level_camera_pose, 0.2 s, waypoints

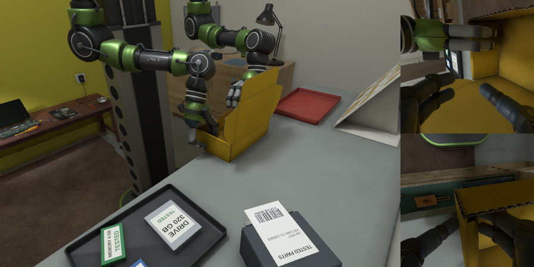R 9 404 615, 25 97 7, 65 -22 73, 21, tips 0 -18 143, 12 21 146, -12 20 145. L 102 306 645, -53 48 -70, 45 86 25, 32, tips 0 25 145, 12 -24 146, -12 -24 146. Base. Camera 435, -1 52 86, 100 3 0
R502601404525597507565478573021t500500500i500500500m500500500 L526576411447548430545586525032t500500500i500500500m500500500 B500500500

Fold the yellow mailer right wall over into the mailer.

R502601404525597507565478573004t500509497i500490497m500491497 L520577406447548430545586524032i500499500m500499500 B500501500
